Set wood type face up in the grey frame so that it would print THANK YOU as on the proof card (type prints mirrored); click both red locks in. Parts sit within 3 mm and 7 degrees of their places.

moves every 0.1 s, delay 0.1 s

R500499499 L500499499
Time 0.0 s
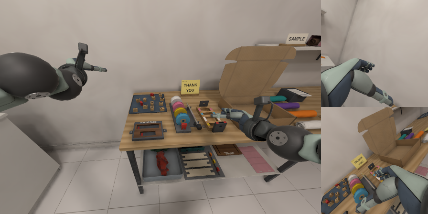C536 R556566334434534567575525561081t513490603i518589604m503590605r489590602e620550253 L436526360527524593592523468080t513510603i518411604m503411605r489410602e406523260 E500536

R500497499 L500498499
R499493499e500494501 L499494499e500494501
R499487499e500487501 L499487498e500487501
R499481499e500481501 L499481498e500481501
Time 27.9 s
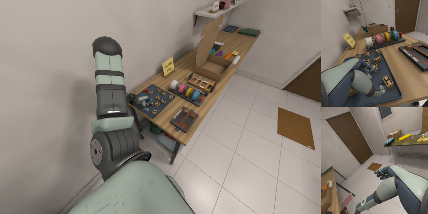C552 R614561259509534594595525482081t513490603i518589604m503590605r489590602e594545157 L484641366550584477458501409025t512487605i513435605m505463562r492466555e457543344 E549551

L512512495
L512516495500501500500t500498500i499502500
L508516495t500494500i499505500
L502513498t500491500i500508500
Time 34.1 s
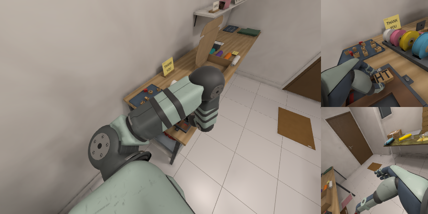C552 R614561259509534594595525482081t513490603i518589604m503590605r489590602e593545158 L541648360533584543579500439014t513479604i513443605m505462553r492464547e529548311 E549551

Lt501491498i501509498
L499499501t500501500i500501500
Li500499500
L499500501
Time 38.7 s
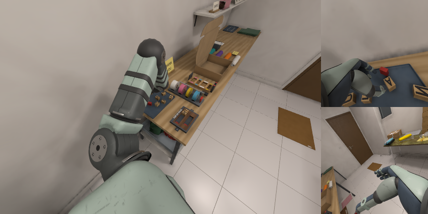C552 R614561259509534594595525482081t513490603i518589604m503590605r489590602e593545157 L477640407514584552596500473025t512487604i513435605m505464562r492466555e492543341 E549551

L504508508
L505514511
L504516512501500500500t500498500i500502500
L502516508t500495500i500506500
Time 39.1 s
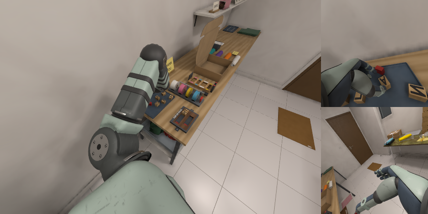C552 R614561259509534594595525482081t513490603i518589604m503590605r489590602e593545157 L480645412514584552596500473025t512487604i513435605m505464562r492466555e494549343 E549551

L501513503t500491500
L500507500t500490500i500506500
Lt500496500i500506500
Li500504499
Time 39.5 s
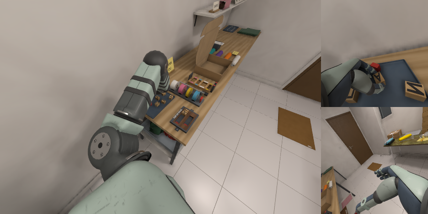C552 R614561259509534594595525482081t513490603i518589604m503590605r489590602e593545157 L480649413514584553596500473015t512480605i512440606m505464562r492466555e495553344 E549551

Lt501493498i502511497m500500499r500500499
Lt501486496i502516495m500500497r500500497
Lt502483495i502516495
L499498499t502482495i502516495m500500497
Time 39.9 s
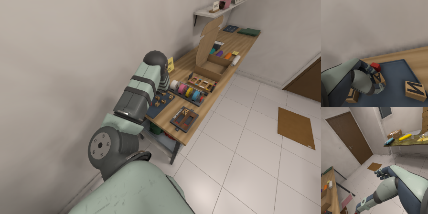C552 R614561259509534594595525482081t513490603i518589604m503590605r489590602e593545157 L480649413514584553596500473014t512480604i513443605m505464560r492466553e495553344 E549551

L499491499m500500497r500500498
L500483499500501500500r500500498
L502476497500505499500m500500497r500500498
L505475493500511499500
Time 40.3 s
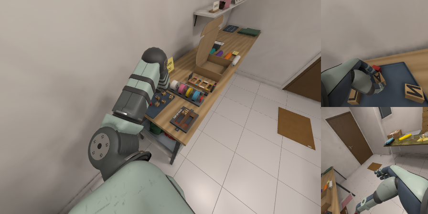C552 R614561259509534594595525482081t513490603i518589604m503590605r489590602e593545157 L480643412516584552596500471014t513480604i513443605m506464557r492466551e493547343 E549551

L510483488500520500500m500500497r500500498
L513493484500528500500
L515498483500531499500
L515500483500531499500m500499499r500499498e484487497
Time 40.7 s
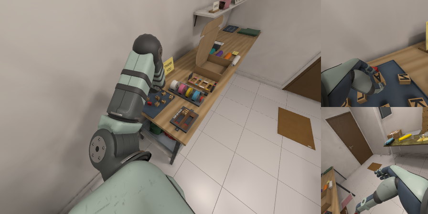C552 R614561259509534594595525482081t513490603i518589604m503590605r489590602e593545157 L486638406534584543579500439014t513480604i513443605m506463554r492466549e487538340 E549551

L515500483500531499500e483490499
L516500483500532499500
L516500483500532499500
L516500483499532500500t501483495r500499500
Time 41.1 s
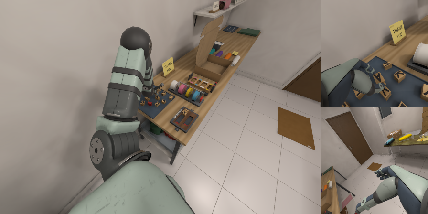C552 R614561259509534594595525482081t513490603i518589604m503590605r489590602e593545157 L493639399549584524544500410014t513480604i513443605m506463553r492465547e479535340 E549551

L517499484500532500500
L518498484500533499500
L518498484500533499500
L518499484500532499500
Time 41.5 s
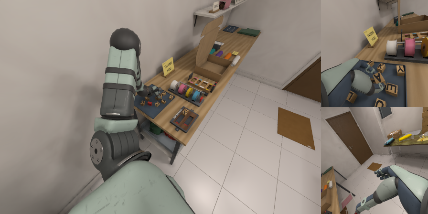C552 R614561259509534594595525482081t513490603i518589604m503590605r489590602e593545157 L501639391554584499498500400014t512479604i513443605m506463553r492464547e472537342 E549551

L517499484500532499500
L518499483500532499500
L518499483500532499500
L518499483500532499500
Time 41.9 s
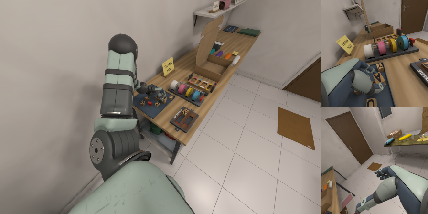C552 R614561259509534594595525482081t513490603i518589604m503590605r489590602e593545157 L509639384548584475453500411014t512479604i513443605m506463553r492464547e470542345 E549551

L518499484500532499500
L519499483500531499500
L519499483500531500500
L519499483500531500500
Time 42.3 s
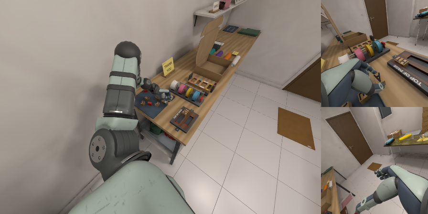C552 R614561259509534594595525482081t513490603i518589604m503590605r489590602e593545157 L516639376532584456419500442014t512479604i513443605m506463553r492464547e473548347 E549551

L519498483500531500500
L518498482500531499500
L519499482500532499500
L519500481500532500500
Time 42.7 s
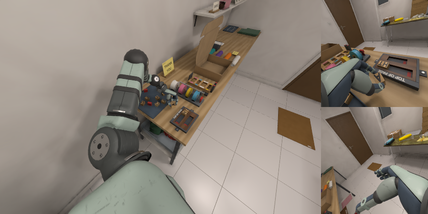C552 R614561259509534594595525482081t513490603i518589604m503590605r489590602e593545157 L524639369509584446401501485014t512479604i513443605m506463553r492464547e479556350 E549551

L519499481500531500500e512524503
L519498481500531500500e508524503
L519498481500531499500e510528502
L518499480500531499500e515531501
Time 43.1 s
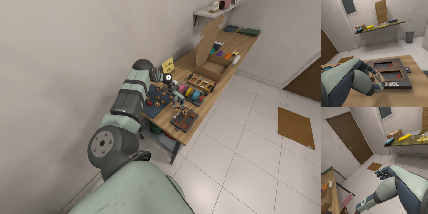C552 R614561259509534594595525482081t513490603i518589604m503590605r489590602e593545157 L531639361484584448405500531014t512479604i513443605m506463553r492464547e483566351 E549551

L516501482500528500500e517530498
L513504485500523500500e516524497
L508508489500515500500e513519497
L503511493500507500500
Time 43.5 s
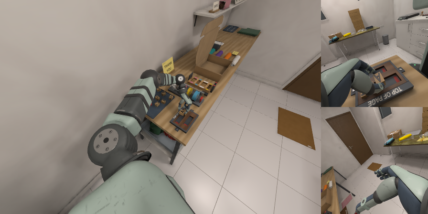C552 R614561259509534594595525482081t513490603i518589604m503590605r489590602e593545157 L536641355468584457420500560014t512479604i513443605m506463553r492464547e490576349 E549551

L500508497
hold
hold
L499499499
hold
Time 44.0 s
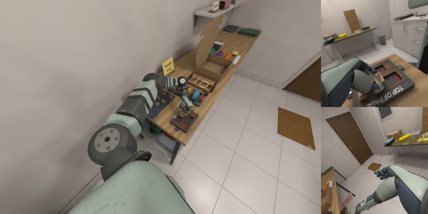C552 R614561259509534594595525482081t513490603i518589604m503590605r489590602e593545157 L537643355467584457421500561014t512479604i513443605m506463553r492464547e491578349 E549551

hold
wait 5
L498499498
hold
hold
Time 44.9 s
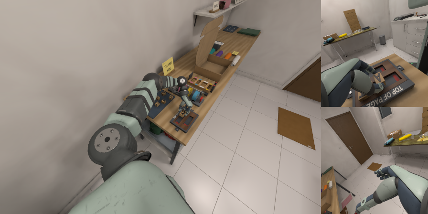C552 R614561259509534594595525482081t513490603i518589604m503590605r489590602e593545157 L536643355467584457421500561014t512479604i513443605m506463553r492464547e490578349 E549551

hold
L500500499
L501502499
L501504500500501501500
L500504500501501501500
L500504499
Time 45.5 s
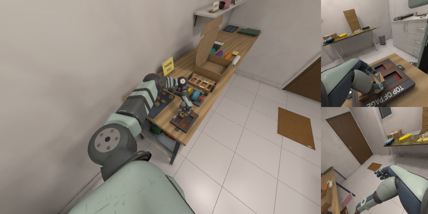C552 R614561259509534594595525482081t513490603i518589604m503590605r489590602e593545157 L537644355466584457421499562014t512479604i513443605m506463553r492464547e491580349 E549551

L501504499
L500504499
L499503500
L499503500
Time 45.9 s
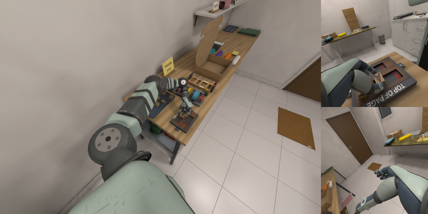C552 R614561259509534594595525482081t513490603i518589604m503590605r489590602e593545157 L537646355466584458422499562014t512479604i513443605m506463553r492464547e492581349 E549551

L500502500
L500502500501501500500
L501502501
L501502501
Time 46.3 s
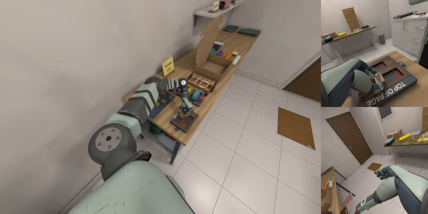C552 R614561259509534594595525482081t513490603i518589604m503590605r489590602e593545157 L538648356465584459422498563014t512479604i513443605m506463553r492464547e492583348 E549551

hold
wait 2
Lt501491498i501508498
Lt499500500i500501500
Lt500501500i500499500
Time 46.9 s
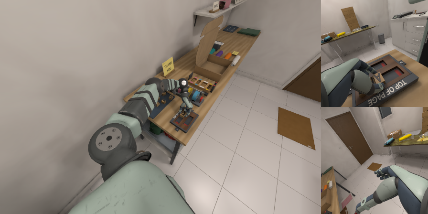C552 R614561259509534594595525482081t513490603i518589604m503590605r489590602e593545157 L538648356465584459422498563015t512480604i513442605m506463553r492464547e492583348 E549551

hold
Lt501500500i500499500
Lt500501500i500499500
Lt500503500i500497500
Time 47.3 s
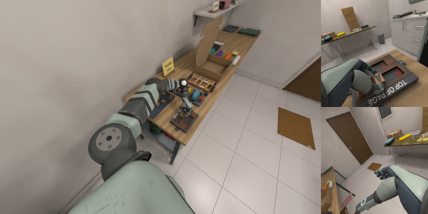C552 R614561259509534594595525482081t513490603i518589604m503590605r489590602e593545157 L538648356465584459422498563018t512482604i513440605m506463553r492464547e492583348 E549551

Lt500503500
Lm500500501r500500501
L499496499t500502500i500498500m500501505r500501504
L499489499t500503500i500497500m500501506r500502505
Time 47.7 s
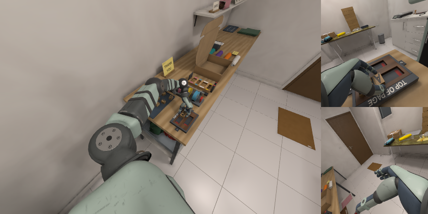C552 R614561259509534594595525482081t513490603i518589604m503590605r489590602e593545157 L538648356465584459422498563022t512484604i513437605m506463555r492465548e492583348 E549551

L498481501500499500500m500501506r500502505
L495475506500496500500t501502500i500498500m500500505r500501504
L490476513502493499500r500500503
L484485521503489498500
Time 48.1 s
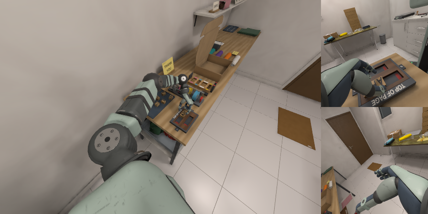C552 R614561259509534594595525482081t513490603i518589604m503590605r489590602e593545157 L536639360468585458419498558025t513487604i513435605m506464562r492467554e489576350 E549551

L480494527504485497500
L477499531505483497500r500500501
L477499533505483497500
L477499533505483498500
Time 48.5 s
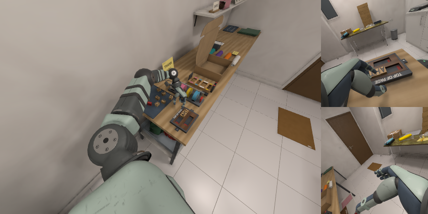C552 R614561259509534594595525482081t513490603i518589604m503590605r489590602e593545157 L528637373481589458408499538025t513487604i513435605m506464562r492466555e480574352 E549551

L476500534506482498500
L475499535506481499500e481506503
L474499536507481499500
L474500537507480499500
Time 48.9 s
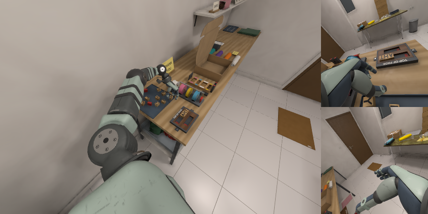C552 R614561259509534594595525482081t513490603i518589604m503590605r489590602e593545157 L518638388495592462401499512025t513487604i513435605m506464562r492466556e471576352 E549551

L473499538507479500500
L472499540507478500500
L472499541508478501500
L472499541508478502500
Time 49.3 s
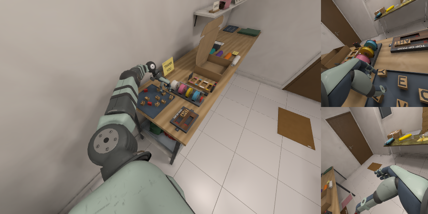C552 R614561259509534594595525482081t513490603i518589604m503590605r489590602e593545157 L507638406505596472402500480025t513487604i513435605m506464562r492466556e464577352 E549551

L474499539507479502500
L477499534506482502500
L482499527505486502500
L487499518504490502500
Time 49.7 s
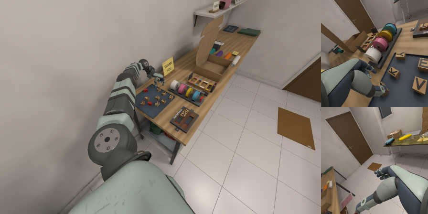C552 R614561259509534594595525482081t513490603i518589604m503590605r489590602e593545157 L498638421509598482411500455025t513487604i513435605m506464562r492466556e461580352 E549551

L492499510503494501500
L496499504502497501500
hold
hold
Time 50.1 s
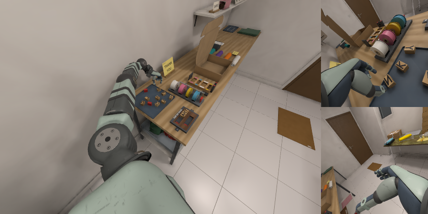C552 R614561259509534594595525482081t513490603i518589604m503590605r489590602e593545157 L496638424509599485414500450025t513487604i513435605m506464562r492466556e461580352 E549551

hold
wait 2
L501499497
L502499497
hold
